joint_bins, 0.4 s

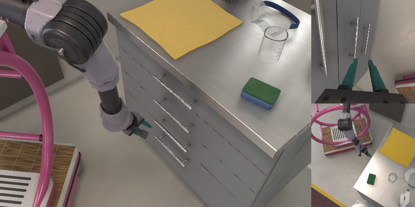R joints 108 89 11 96 -42 -27 -102, 257 -619 566, 40 -32 -86, -63 59 -51, 32. Camera -442 -748 1582, 63 8 -77, 11 -99 -1

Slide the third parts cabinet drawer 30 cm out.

151 130 136 122 108 114 137 102
